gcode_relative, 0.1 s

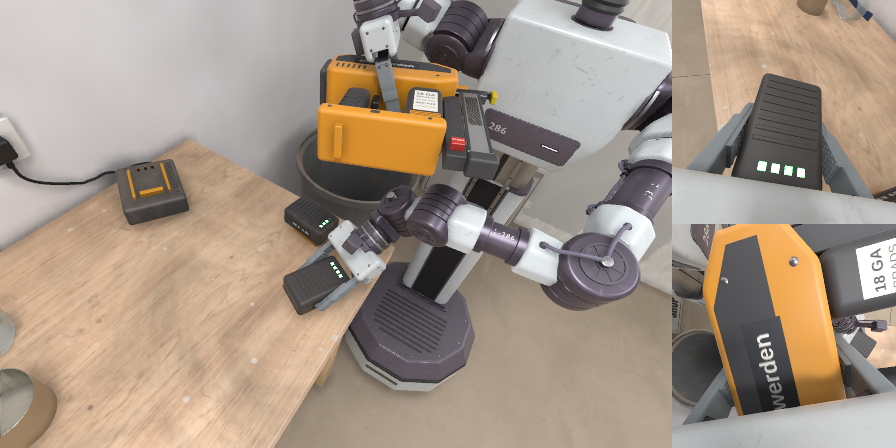R 286 -238 1215, -5 45 -89, 94 31 10, 86. L 545 -224 939, 69 -38 -61, -47 -88 2, 71. Camera 859 -70 1526, -62 -25 -75, -50 85 13

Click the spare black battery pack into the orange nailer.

T1 G91 G1 X0.0 Y0.0 Z0.0 A0.0 B0.0 C0.0 S76.0
T2 G91 G1 X12.4 Y13.5 Z8.9 A-1.2 B1.6 C-0.6 S62.0
